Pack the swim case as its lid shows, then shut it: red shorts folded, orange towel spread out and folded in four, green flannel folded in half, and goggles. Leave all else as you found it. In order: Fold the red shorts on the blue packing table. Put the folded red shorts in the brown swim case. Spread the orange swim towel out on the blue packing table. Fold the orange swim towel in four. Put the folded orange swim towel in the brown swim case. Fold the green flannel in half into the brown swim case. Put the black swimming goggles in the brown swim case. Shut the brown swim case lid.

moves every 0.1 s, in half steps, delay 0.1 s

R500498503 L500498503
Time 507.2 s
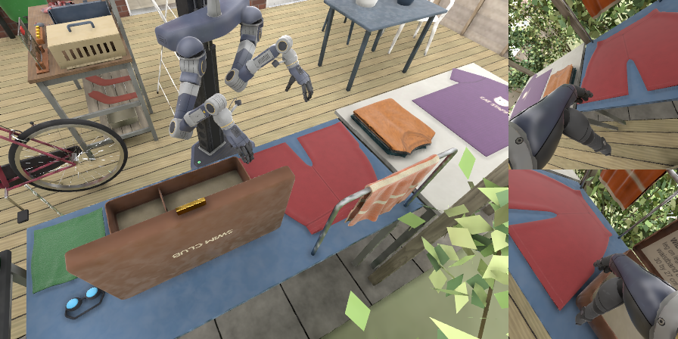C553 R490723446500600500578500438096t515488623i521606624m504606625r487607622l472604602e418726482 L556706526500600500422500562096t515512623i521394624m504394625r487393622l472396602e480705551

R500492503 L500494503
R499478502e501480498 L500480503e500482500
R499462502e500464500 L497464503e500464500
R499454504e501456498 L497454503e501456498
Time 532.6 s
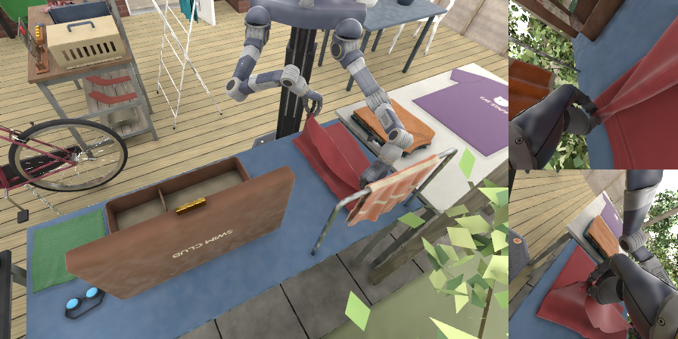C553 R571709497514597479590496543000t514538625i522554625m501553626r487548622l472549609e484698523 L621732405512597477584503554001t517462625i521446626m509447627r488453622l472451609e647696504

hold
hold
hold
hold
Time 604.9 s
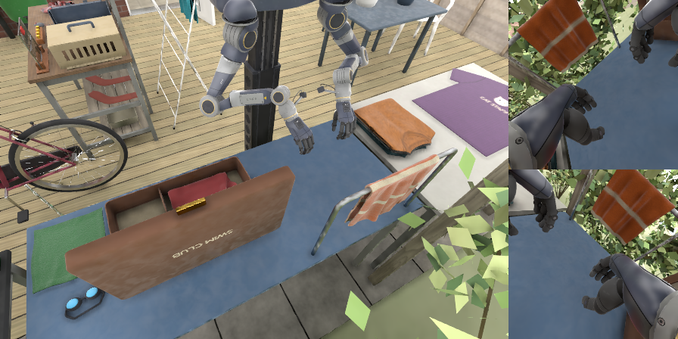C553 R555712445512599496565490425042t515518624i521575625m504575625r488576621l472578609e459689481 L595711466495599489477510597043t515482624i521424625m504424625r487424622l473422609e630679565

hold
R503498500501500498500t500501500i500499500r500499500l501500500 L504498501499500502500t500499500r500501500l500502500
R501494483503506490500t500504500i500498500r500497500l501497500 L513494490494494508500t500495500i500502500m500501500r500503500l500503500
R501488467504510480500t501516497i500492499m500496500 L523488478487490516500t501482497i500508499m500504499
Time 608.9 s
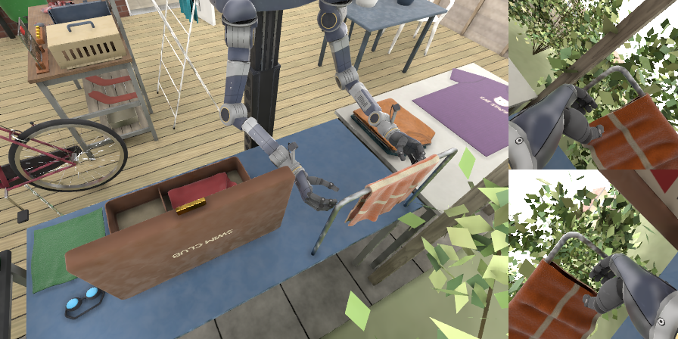C553 R569687368595500469469500405036t515521624i521572625m504572625r488573621l473575609e481691470 L647688409470500405405500530036t515479624i521428626m504428626r487427622l472425609e615690539

hold
R497500500
hold
hold
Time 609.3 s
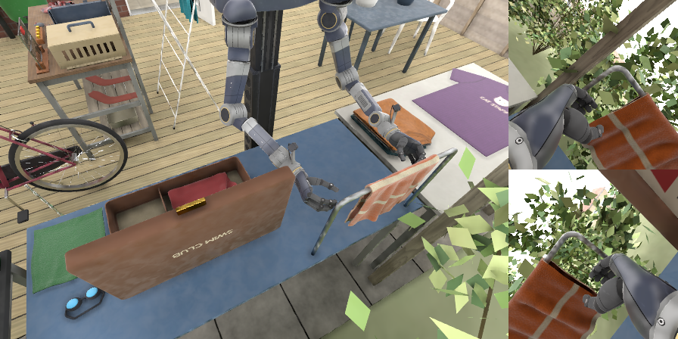C553 R569688368595500469469500405036t515521624i521572625m504572625r488573621l473575609e481691470 L647688408470500405405500530036t515479624i521428626m504428626r487427622l472425609e615690539

hold
R500502503 L499502502
R500514503e499512494 L499514502e498516496
R499528502e499530494 L500528503e495534496
R499540502e499538494 L499542502e501540498
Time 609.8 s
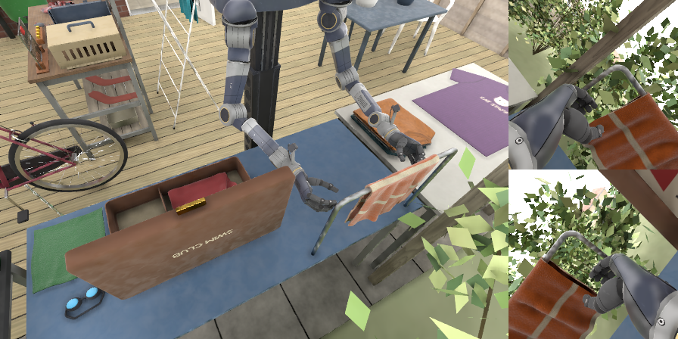C553 R569690368595500469469500405036t515521624i521572625m504572625r488573621l473575609e481694470 L647690408470500405405500530036t515479624i521428626m504428626r487427622l472425609e615694539

R499548502e496536492 L499550502e508536499
R499546502e498536493 L500546503e506536499
R499540502e499536494 L499540502e504538498
R499536502e501538496 L497534503e501538498
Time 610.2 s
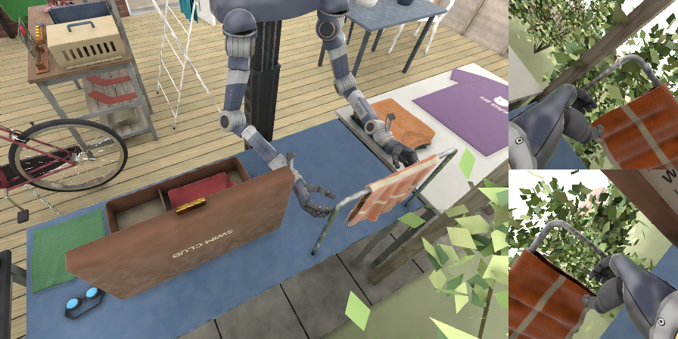C553 R569701368595500469469500405036t515521624i521572625m504572625r488573621l473575609e480702469 L647701408470500405405500530036t515479624i521428626m504428626r487427622l472425609e615702539

R499534502e501538498 L500534503e500538497
R499536502e501538498 L500536503e503538497
R499536502e501540498 L499538502e503538497
R499530502e504542501 L499530502e498542496
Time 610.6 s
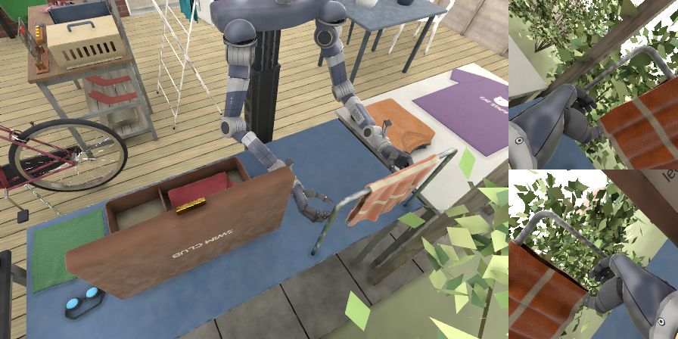C553 R569710368595500469469499405036t515521624i521572625m504572625r488573621l473575609e480711469 L647710408470500405405500530036t515479624i521428626m504428626r487427622l472425609e615711539

R497516503e506530502 L499514502e495530496
R499502504e503510500 Le498510496
Re501498496 L497498503
R500500503
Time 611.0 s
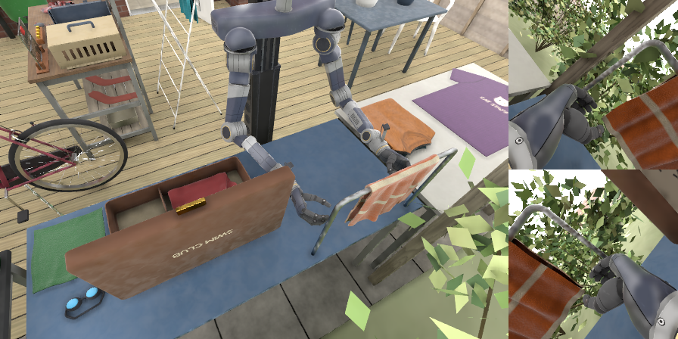C553 R569712368595500469469500405036t515521624i521572625m504572625r488573621l473575609e481715470 L647712408470500405405500530036t515479624i521428626m504428626r487427622l472425609e615715539

hold
hold
R509494495 L498494490
R524484486 L493488474
